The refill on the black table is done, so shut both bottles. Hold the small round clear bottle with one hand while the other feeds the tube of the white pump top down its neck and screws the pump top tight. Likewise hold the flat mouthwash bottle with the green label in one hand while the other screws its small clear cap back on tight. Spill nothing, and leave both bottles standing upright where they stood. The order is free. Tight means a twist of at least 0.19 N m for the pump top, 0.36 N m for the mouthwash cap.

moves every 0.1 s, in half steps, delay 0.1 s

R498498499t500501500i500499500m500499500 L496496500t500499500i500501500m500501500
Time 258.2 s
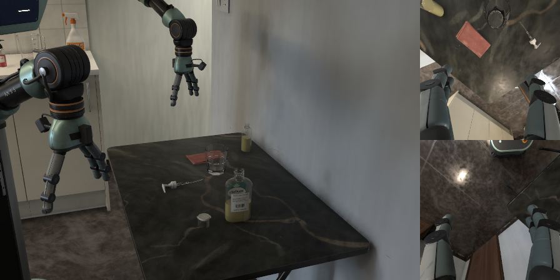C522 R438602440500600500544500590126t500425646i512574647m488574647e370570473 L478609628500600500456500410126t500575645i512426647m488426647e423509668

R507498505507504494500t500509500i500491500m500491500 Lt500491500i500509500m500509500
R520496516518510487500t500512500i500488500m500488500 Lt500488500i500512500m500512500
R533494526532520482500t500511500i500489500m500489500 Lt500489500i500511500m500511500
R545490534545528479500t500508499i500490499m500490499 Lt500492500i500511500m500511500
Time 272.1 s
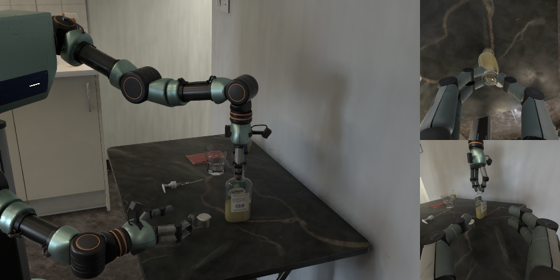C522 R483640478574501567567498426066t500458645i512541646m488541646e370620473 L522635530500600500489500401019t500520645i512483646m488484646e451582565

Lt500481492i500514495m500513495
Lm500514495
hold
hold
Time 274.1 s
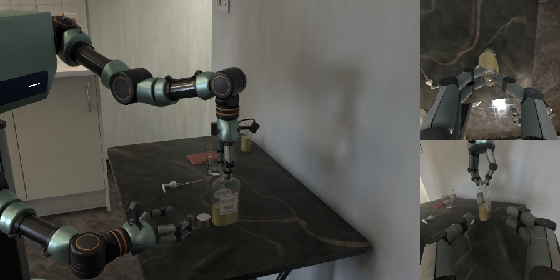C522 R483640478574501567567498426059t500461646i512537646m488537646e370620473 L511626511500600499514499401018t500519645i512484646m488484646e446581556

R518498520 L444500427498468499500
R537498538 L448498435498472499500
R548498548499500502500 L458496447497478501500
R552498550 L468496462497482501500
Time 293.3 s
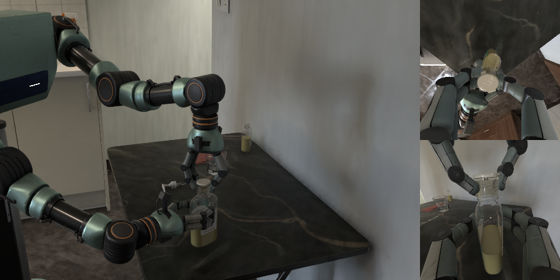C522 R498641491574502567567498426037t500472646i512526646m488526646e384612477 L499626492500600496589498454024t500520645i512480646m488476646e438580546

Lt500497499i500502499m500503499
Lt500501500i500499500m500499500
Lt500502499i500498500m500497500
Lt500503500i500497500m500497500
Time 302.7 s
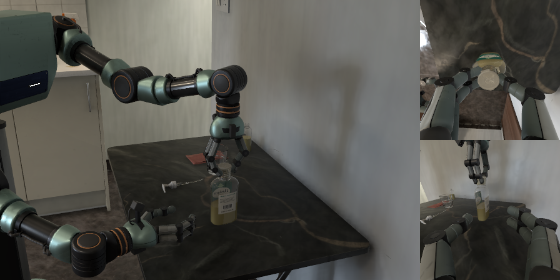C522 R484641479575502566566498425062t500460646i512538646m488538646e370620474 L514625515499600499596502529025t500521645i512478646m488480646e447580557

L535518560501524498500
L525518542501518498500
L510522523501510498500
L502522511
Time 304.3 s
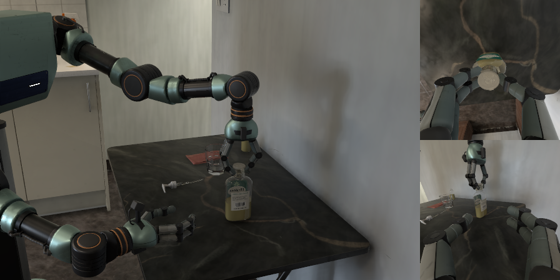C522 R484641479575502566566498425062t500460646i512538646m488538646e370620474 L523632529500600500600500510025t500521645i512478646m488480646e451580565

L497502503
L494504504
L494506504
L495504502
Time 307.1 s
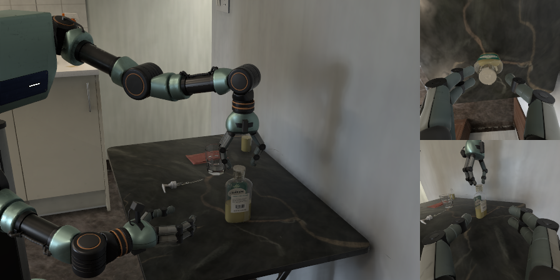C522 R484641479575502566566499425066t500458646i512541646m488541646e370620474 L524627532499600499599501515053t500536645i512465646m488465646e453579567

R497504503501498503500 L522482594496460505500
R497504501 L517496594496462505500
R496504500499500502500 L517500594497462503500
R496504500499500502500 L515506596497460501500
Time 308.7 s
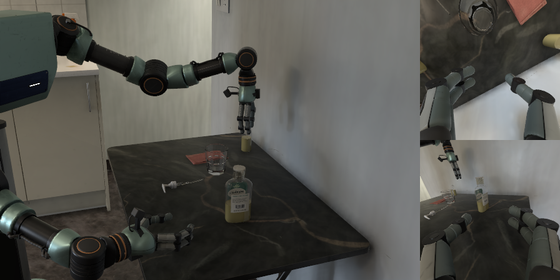C522 R482647479573508568568504426066t500458646i512541646m488541646e371620473 L535630611506600495532503595053t500536645i512465646m488465646e453589618

R496502500 L495504603501462492500
R496502500499500502500 L493502602501462492500
R496504499 L492502604504462491500
L494502600502466490500
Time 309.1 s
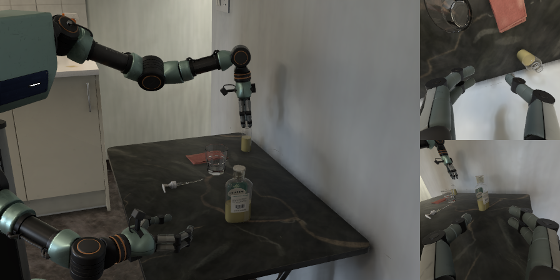C522 R482648479573509568568505427066t500458646i512541646m488541646e371620473 L535631635514599499501501600053t500536645i512465646m488465646e447587634

R496502499 L494502599502466490500
R496500499501500503500 L494502581501472492500
L494502560502480494500
L496500533501488496500
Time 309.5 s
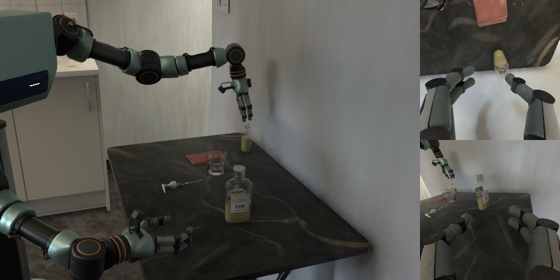C522 R482649479573509568568505427066t500458646i512541646m488541646e371620473 L534632652519598503481501598053t500536645i512465646m488465646e445585640

R498498499
hold
L496496499
hold
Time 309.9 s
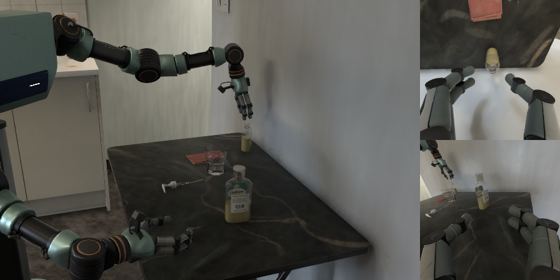C522 R482649479573510568568506427066t500458646i512541646m488541646e371620472 L534633657520598505476500597054t500536645i512465646m488465646e444584642

hold
hold
L497496497
hold
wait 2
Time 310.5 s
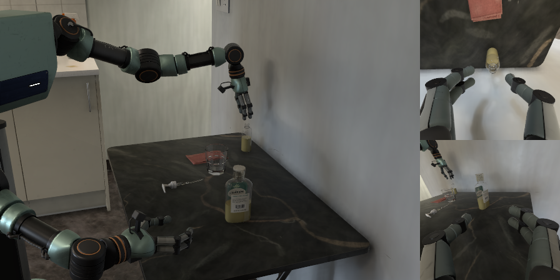C522 R482649479573510568568506427066t500458646i512541646m488541646e371620472 L534633656520598505476500597054t500536645i512465646m488465646e444584642

L502516505t500496500i500505500m500505500
L508536512
L508544512t500495500
L507538509t500496500i500505500m500505500
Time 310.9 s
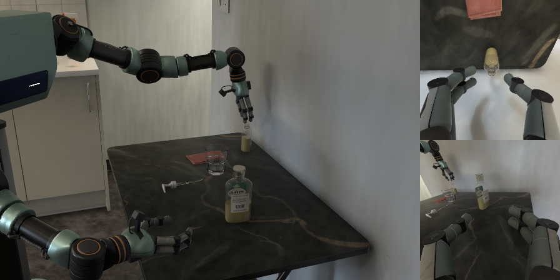C522 R482649479573510568568506427066t500458646i512541646m488541646e371620473 L536638658520598505476500597047t500533645i512469646m488469646e445584640

L505532504t500500501i500501500m500501500
L504526501t500494499i500505499m500505499
L500514500t500497500i500502500m500502500
Lt500494499i500504500m500504500
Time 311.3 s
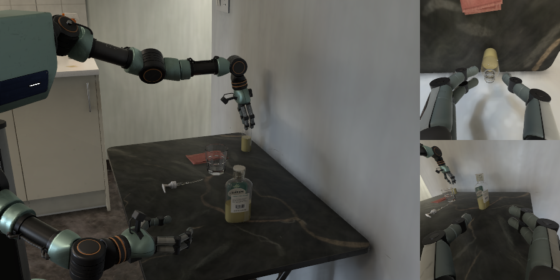C522 R482649479573510568568506427066t500458646i512541646m488541646e371620473 L538645659520598504476501597039t500529645i512473646m488473646e448583635

Lt500501501i500499501m500499501
Li500499500m500499500
Lt500497500i500504500m500504500
Lt500495500
Lt500495500
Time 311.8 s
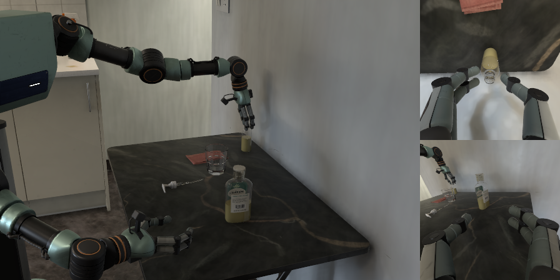C522 R482649479573510568568506427066t500458646i512541646m488541646e371620473 L538645659520598505476500597034t500526645i512475646m488475646e449583635

Lt500495500i500505500m500505500
Lt500495500i500504500m500504500
Lt500495500i500504500m500504500
Lt500495500i500504500m500504500
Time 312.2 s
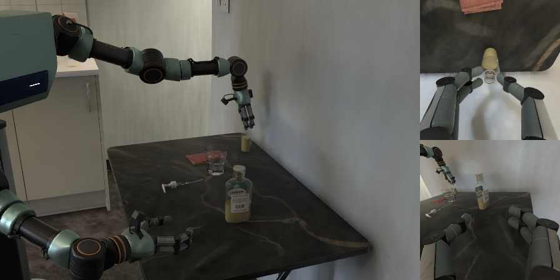C522 R482649479573510568568506427066t500458646i512541646m488541646e371620473 L538645659520598505476500597022t500520645i512481646m488480646e449583635

Lt500495500i500504500m500504500
Lt500495500i500504500m500504500
Lt500497500i500505500m500504500
Lt500501500m500504500
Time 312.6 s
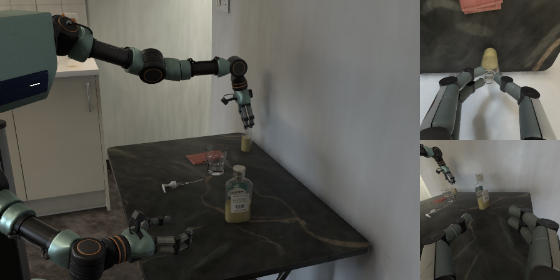C522 R482649479573510568568506427066t500458646i512541646m488541646e371620472 L538645659520598505476500597014t500515646i512484647m488485646e449583635

Li500505500m500505500
Li500505500m500505500
Lt500499499i500505500m500505500
Li500506500m500499500
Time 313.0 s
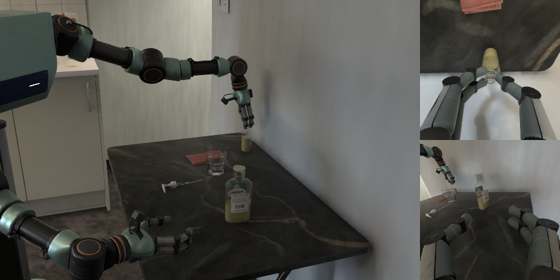C522 R482649479573510568568506427066t500458646i512541646m488541646e371620472 L538645659520598505476500597013t500518646i512488647m488489647e449583635

Li500506499
Li500507499m500499499
Lt500493497i500506497m500505498
Lt500483493i500513494m500513495
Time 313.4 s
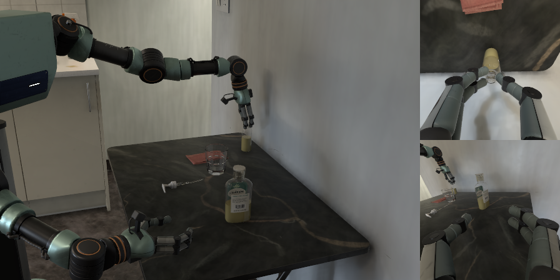C522 R482649479573510568568506427066t500458646i512541646m488541646e371620472 L538645659520598504476501597012t500519646i512490647m488488646e449583635

Lt500474487i500519490m500520491
Lt500472485i500520490m500520490
Lt500473486i500518491m500520490
hold
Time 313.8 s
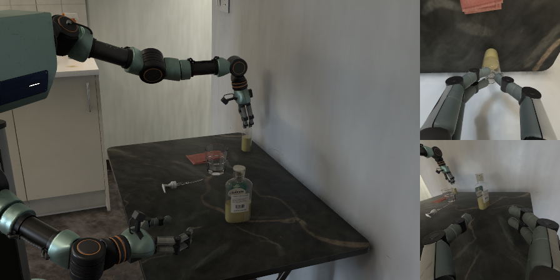C522 R482649479573510568568506427066t500458646i512541646m488541646e371620473 L538645659520598504476501597007t500516645i512493645m488491646e449583635

hold
Rt500502500i500498500m500498500 L496482483503504499500m500521490
Rt500508499i500494500m500494500 L497466463503508499500
Rt500503500i500498500m500498500 L494460431501514498500
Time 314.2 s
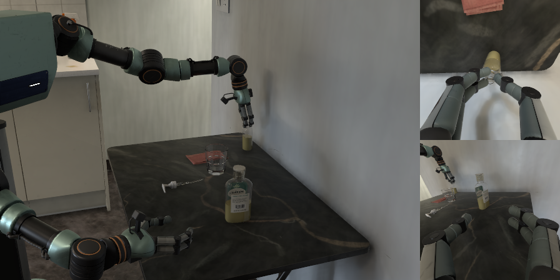C522 R482649479573510568568506427064t500459646i512540646m488540646e371620473 L537643657521598505478500597006t500515645i512494645m488490646e448584636

Rt500509499i500493500m500493500 L491466407499520497500t500475487i500516492m500523488
Rt500498500i500501500m500501500 L487478394499522497500
Rm500501500 L487484390499524497500
L481490392499522497500
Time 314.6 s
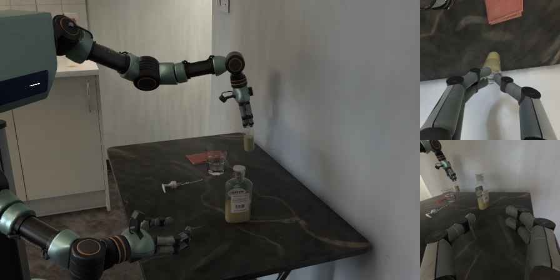C522 R482649479573510568568506427055t500464645i512536646m488536646e371620472 L536638638523597502491500600006t500515645i512494645m488490646e444590636

L478494395500522500500
L474496394498522499500
L471496392499524497500
L467498397499522497500
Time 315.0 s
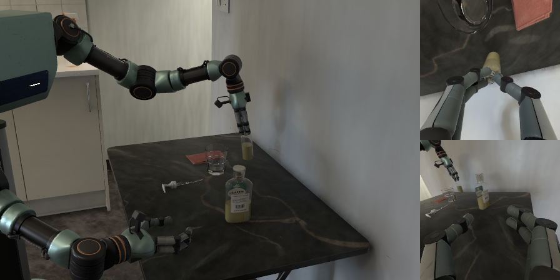C522 R482649479573510568568506427060t500461645i512538646m488538646e371620473 L532637616524597498507500600006t500515645i512494645m488490646e442597632

L464498398498522499500
L462498398498522499500
L460500399498522499500i500515493m500524487
L457502400496522499500
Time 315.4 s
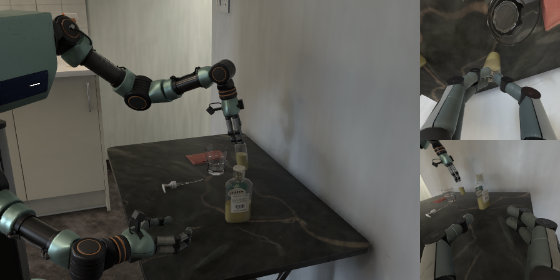C522 R482649479573510568568506427060t500461645i512538646m488538646e371620473 L525637595524597494523501597006t500515645i512494645m488490646e439605624

L455500399496524499500
L454500401498524499500
L454500403498522499500
L454500403496522499500
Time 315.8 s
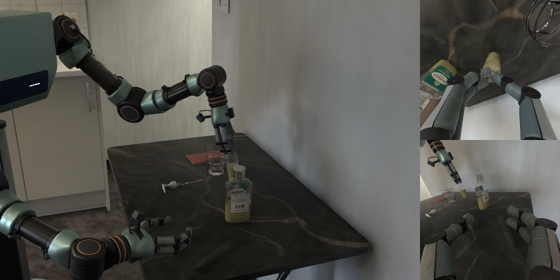C522 R482649479573510568568506427060t500461645i512538646m488538646e371620473 L516638575523596488538502592006t500515645i512494646m488490646e436612613

L453500400496524500500
L454498401497524501500
L455498399497524501500
L457498400498524499500
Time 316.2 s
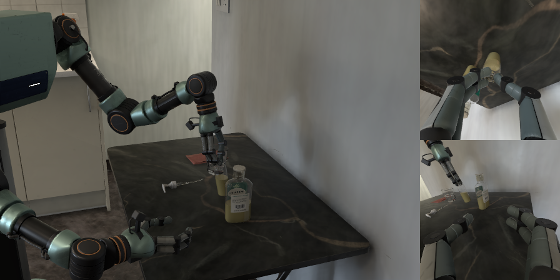C522 R482649479573510568568506427060t500461645i512538646m488538646e371620473 L507638554521596482553504585006t500515645i512494646m488490646e431617598

L459498401497526501500
L461498400499526502500
L466498399499526502500
L470498399500528504500
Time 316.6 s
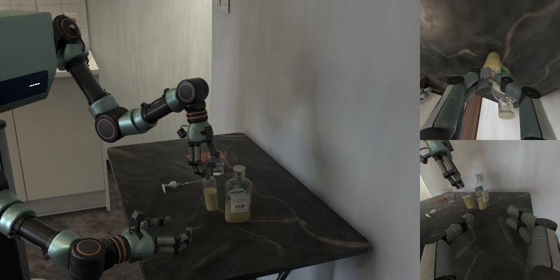C522 R482649479573510568568506427060t500461645i512538646m488538646e371620473 L499639533516596478568505574006t500515645i512494646m488490646e426618580

R497498501 L474496394500530504500i500514493m500525486
L480498396502528505500
R500498504 L486500396502528505500
R513500516 L494500399502530507500
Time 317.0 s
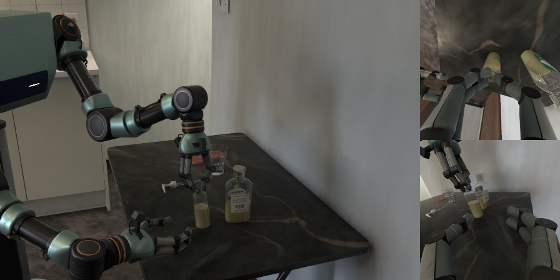C522 R482649478573510568568506427060t500461645i512538646m488538646e371620473 L494639511508597477581507558006t500515645i512494646m488490646e424612563

R529502530 L498500405503528508500
R537502538498498499500 L501500423503522508500
R535502537 L503500443502516505500
R528500532 L501498470499508502500
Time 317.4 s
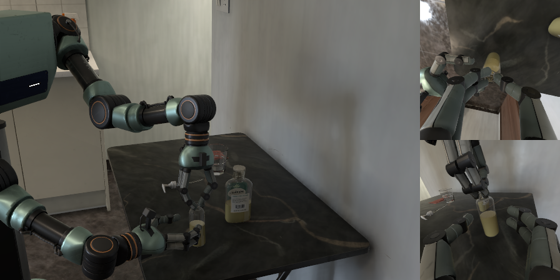C522 R488650484572510569568505427060t500461645i512538646m488538646e376617474 L493640492498598479590511542006t500515645i512494646m488490646e430599552

R522500526
R511498515 L497496503498500499500
hold
R497498501
